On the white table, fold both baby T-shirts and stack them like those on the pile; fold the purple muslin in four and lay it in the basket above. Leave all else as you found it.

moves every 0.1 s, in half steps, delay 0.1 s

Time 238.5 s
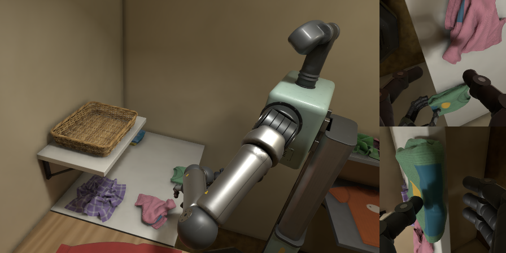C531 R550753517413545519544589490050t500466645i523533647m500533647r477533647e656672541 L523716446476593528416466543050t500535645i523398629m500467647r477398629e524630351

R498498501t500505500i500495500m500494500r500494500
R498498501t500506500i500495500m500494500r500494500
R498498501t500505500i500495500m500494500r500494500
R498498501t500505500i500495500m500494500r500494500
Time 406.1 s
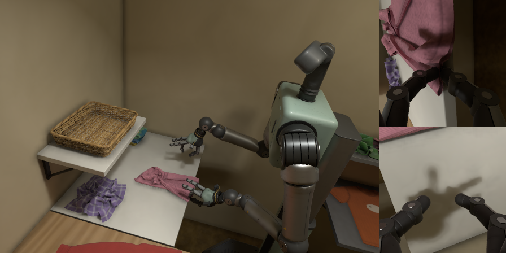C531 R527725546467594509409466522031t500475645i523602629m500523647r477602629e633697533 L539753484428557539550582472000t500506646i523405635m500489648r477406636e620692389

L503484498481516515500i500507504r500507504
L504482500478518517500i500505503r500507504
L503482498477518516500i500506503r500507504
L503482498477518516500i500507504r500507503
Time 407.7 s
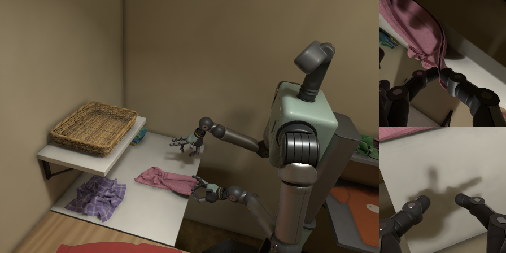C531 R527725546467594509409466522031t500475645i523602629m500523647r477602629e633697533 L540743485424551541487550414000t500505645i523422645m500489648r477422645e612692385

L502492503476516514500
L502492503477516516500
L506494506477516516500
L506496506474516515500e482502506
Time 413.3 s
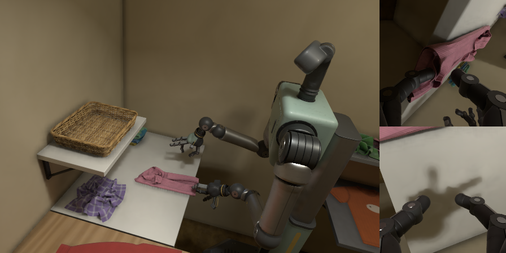C531 R527725546467594509409466522031t500475645i523602629m500523647r477602629e633696533 L544748495421547539442423473024t500521645i523402633m500480646r477401632e600695397

Lt500499500i500496496m500501500
L502498499
L503498498
L503496498
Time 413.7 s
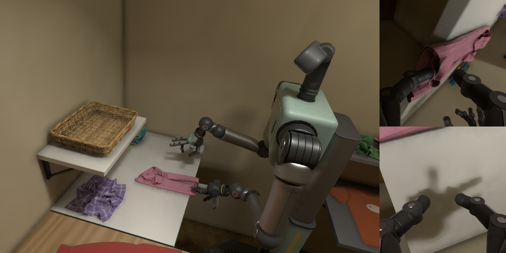C531 R527725546467594509409466522031t500475645i523602629m500523647r477602629e633696533 L544748495421547539442423473024t500522645i523401632m500480646r477398629e600695397

L504496500
L504496500
hold
L503498498
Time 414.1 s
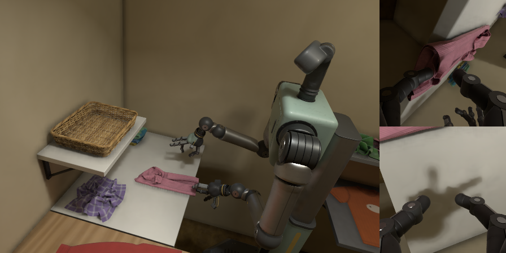C531 R527725546467594509409466522031t500475645i523602629m500523647r477602629e633696533 L545747495421547539442423473024t500522645i523401632m500480646r477398629e600695397

hold
hold
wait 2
L517494490
L532490479
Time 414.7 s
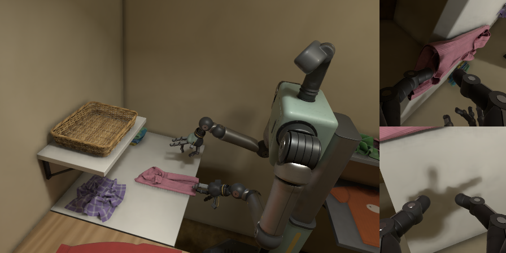C531 R527725546467594509409466522031t500475645i523602629m500523647r477602629e633696533 L545747495421547539442423473024t500522645i523401632m500480646r477398629e600695396

L539488475e510496478
L536488475502500499500
L522488478510494494500
L507490480521486488500
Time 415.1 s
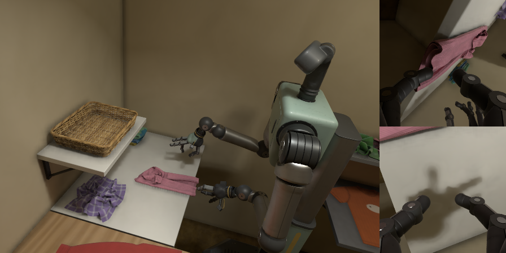C531 R527725546467594509409466522031t500475645i523602629m500523647r477602629e633697533 L552745490421547539441424473024t500522645i523401632m500480646r477398629e602694392

L498490480526482485500
L498490480528484484500
L500492479528484484500
L500492479528484484500
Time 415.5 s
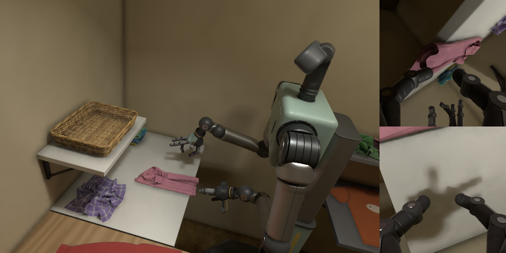C531 R527725546467594509409466522031t500475645i523602629m500523647r477602629e633697533 L552743486422548539438437453024t500522645i523401632m500480646r477398629e604693387

L498490480528482484500
L498490480526484485500
L498490480526484485500
L497490479526484485500
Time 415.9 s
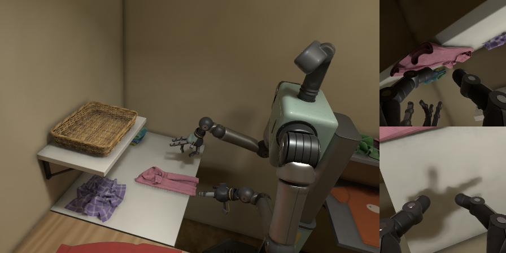C531 R527725546467594509409466522031t500475645i523602629m500523647r477602629e633697533 L552741482423550539439456434024t500522645i523401632m500480646r477398629e606691383

L500490479528484484500e496490477
L500492479528484484500
L498490480528484484500
L498490480526484485500
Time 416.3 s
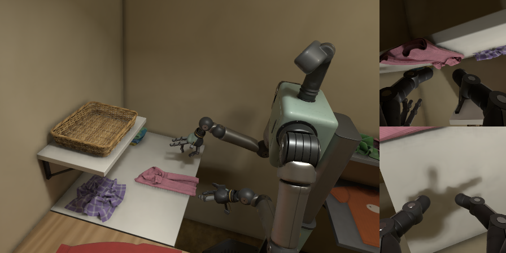C531 R527725546467594509409466522031t500475645i523602629m500523647r477602629e633696533 L551740478424551540444478420024t500522645i523401632m500480646r477398629e606689377

L499490482526484485500
L501490481528484484500
L500492479527482482500
L498492480525482483500
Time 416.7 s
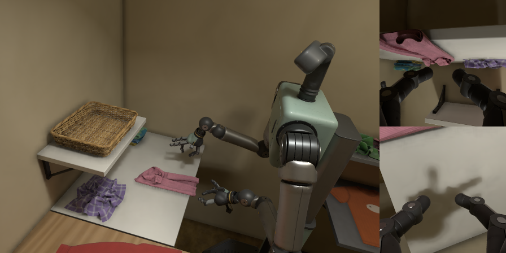C531 R527725546467594509409466522031t500475645i523602629m500523647r477602629e633696533 L551738474425552541453501412024t500522645i523401632m500480646r477398629e606687372

L496492481525480483500
L493492481525478483500
L493492481523478484500
L493492481522476483500
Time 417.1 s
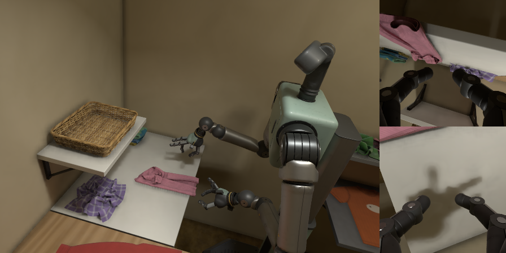C531 R527725546467594509409466522031t500475645i523602629m500523647r477602629e633696533 L549736470426554539469524408024t500522645i523401632m500480646r477398629e608684369

L493492481524476482500e500496493
L493492481524476482500e498496492
L493492481522476483500e500494493
L493494481522476483500
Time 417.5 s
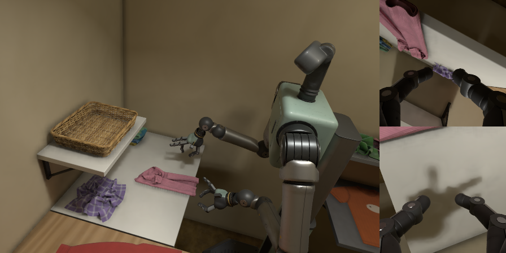C531 R527725546467594509409466522031t500475645i523602629m500523647r477602629e633697533 L548735465427558536490543410024t500522645i523401632m500480646r477398629e608683367

L493494481525476483500
L493492481523476484500
L493492481522476483500
L492492482524476482500
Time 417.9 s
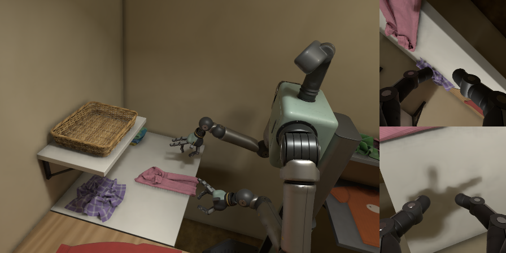C531 R527725546467594509409466522031t500475645i523602629m500523647r477602629e633696533 L546734461428561533512558419024t500522645i523401632m500480646r477398629e609682365

L493494481524476482500
L493492481522476483500
L493492481522476483500
L492492482524476482500
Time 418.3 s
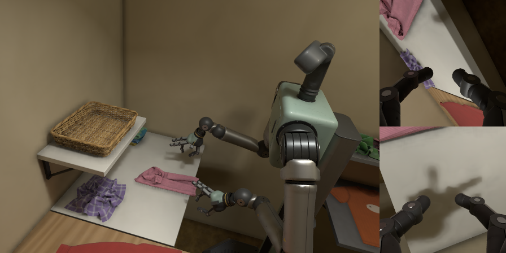C531 R527725546467594509409466522031t500475645i523602629m500523647r477602629e633696533 L544732457431565531534567434024t500522645i523401632m500480646r477398629e609680362

L493494481524476482500
L493494481523476484500
L492492479525476483500
L494492482522478483500e478478474
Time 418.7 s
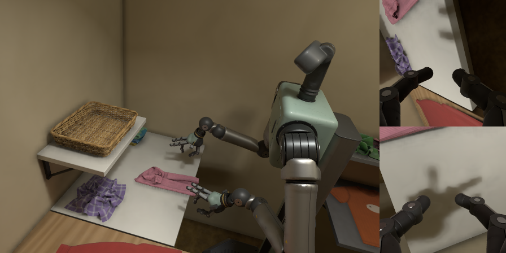C531 R527725546467594509409466522031t500475645i523602629m500523647r477602629e633696533 L542731453434569530554572455024t500522645i523401632m500480646r477398629e607676357

L496494489513486490500
hold
L503500501500500500500
hold
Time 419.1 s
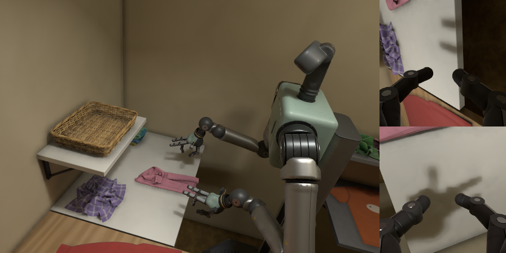C531 R527725546467594509409466522031t500475645i523602629m500523647r477602629e633697533 L541730450436571530563571469024t500522645i523401632m500480646r477398629e605673354

hold
B500501499
B498509489
B496521473
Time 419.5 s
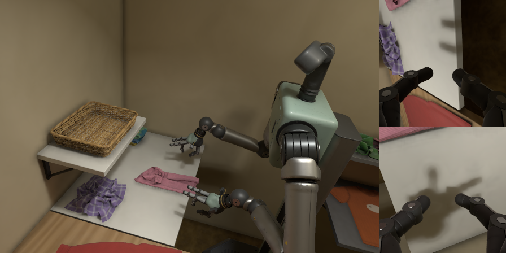C531 R527725546467594509409466522031t500475645i523602629m500523647r477602629e633697533 L541730450436571531563571469024t500522645i523401632m500480646r477398629e604673354

B495531460
B495531460
B496523472
hold
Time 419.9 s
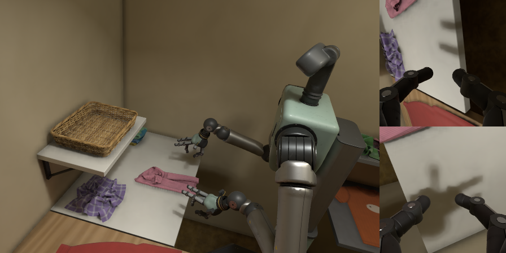C531 R534725545468594512411466531031t500475645i523602629m500523647r477602629e638696522 L539730448439571537560571463024t500522645i523401632m500480646r477398629e592673346

hold
hold
hold
L501498495
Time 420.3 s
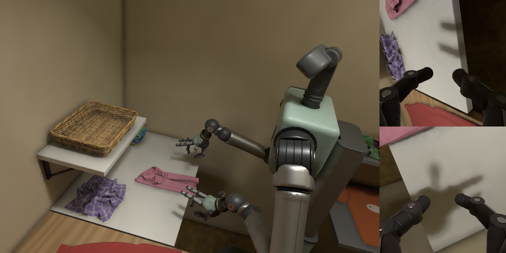C531 R536725546468594512412466533031t500475645i523602629m500523647r477602629e639697519 L538730449440571538559571461024t500522645i523401632m500480646r477398629e590674345

hold
hold
hold
hold
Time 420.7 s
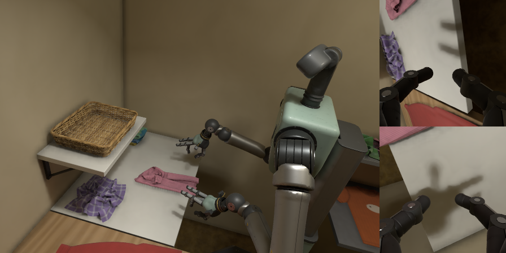C531 R535725545468594513412466533031t500475645i523602629m500523647r477602629e639697520 L538730448440571538559571462024t500522645i523401632m500480646r477398629e590673345

hold
Rt500495501i500497502m500505501r500498502
Rt500480505i500489508m500519504r500490508
Rt500464504i500480513m500537503r500480514
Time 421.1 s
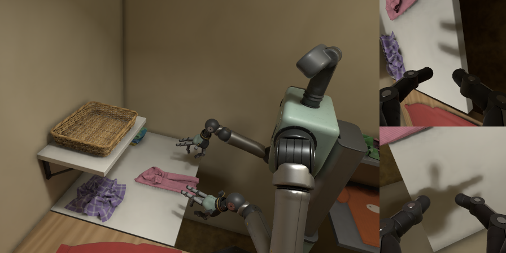C531 R536725545468594513412466533032t500474645i523602630m500524647r477602629e639697520 L538730448440571538559571461024t500522645i523401632m500480646r477398629e590673345

Rt500457499i500477513m500541499r500475514
Ri500482510r500480510
Rm500518496r500489505
Rt500489496
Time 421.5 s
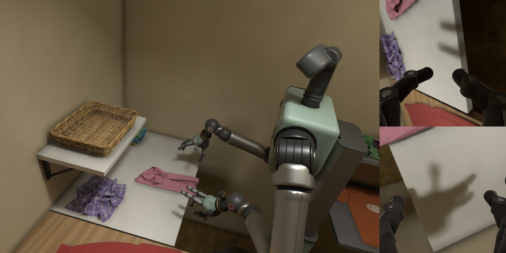C531 R535725545468594513412466533112t500435648i523579644m500565649r477578644e639697520 L538730448440571538559571461024t500522645i523401632m500480646r477398629e590673345

Rt500494498
Ri500499500
Le516502500
Le536506502
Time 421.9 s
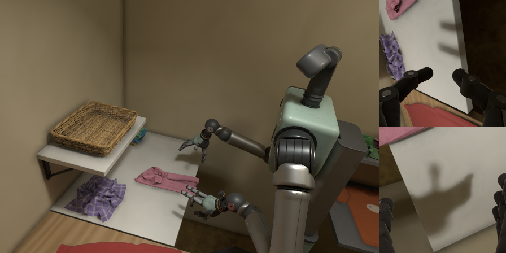C531 R535725545468594513412466533126t500425645i523574647m500573647r477574646e639697520 L538730448440571538559571461024t500522645i523401632m500480646r477398629e590673345

Le549506504
Le548506507
hold
hold
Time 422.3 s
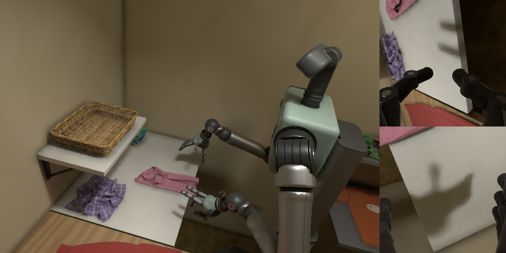C531 R536725545468594513412466533126t500424645i523574647m500573647r477574646e639696520 L538730448440571538559571462024t500522645i523401632m500480646r477398629e599674346

hold
L502500499
hold
Rt500501500i500499500r500499500
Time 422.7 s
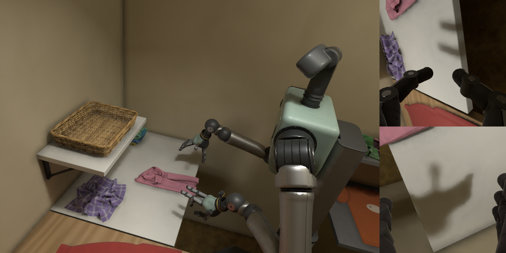C531 R535725545468594513412466533126t500424645i523574647m500573647r477574646e639696520 L538730448440571538559571461024t500522645i523401632m500480646r477398629e600675346

R513504486502496508500t500504500i500496500m500496500r500495500
R528512468506492518500t500507500i500492500m500493500r500492500
R538516457507490524500t500510500i500490500m500490500r500490500
R538516457505490525500t500510500i500490500m500490500r500490500
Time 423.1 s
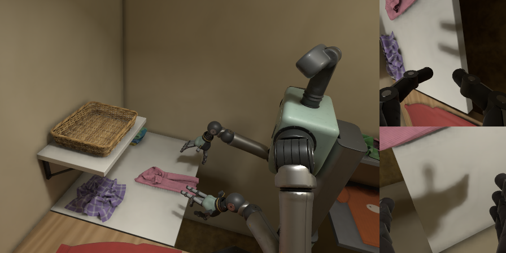C531 R538727542462592513413460530123t500428646i523569647m500569647r477569647e646696518 L538730448440571538559571461024t500522645i523401632m500480646r477398629e600674346

R537518456506488527500t500509500i500490500m500490500r500490500
R534518455506488527500t500507499i500490500m500490499r500489500
R537518456506488527500t500506499i500489500m500490499r500489500
R535518457505488525500t500506499i500489500m500489500r500488500
